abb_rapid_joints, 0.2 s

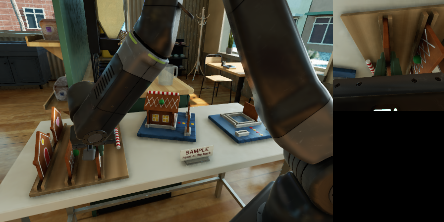R joints -42 45 98 -44 33 -82, 540 259 71, 40 -14 -91, 34 94 0, 7. Torso joints 441. Base. Camera 44 390 429, 71 -57 -41, -61 -79 4
MoveAbsJ [-42.2,44.7,97.6,-43.7,32.8,-81.9], vmax, fine, tool0;
g_MoveTo 7.4;
Set_torso [441.2];
Set_base [0.0,0.0,0.0];

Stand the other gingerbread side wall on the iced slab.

MoveAbsJ [-42.3,43.0,97.1,-41.4,34.5,-84.5], vmax, fine, tool0;
g_MoveTo 6.5;
Set_base [-0.1,-0.1,0.0];
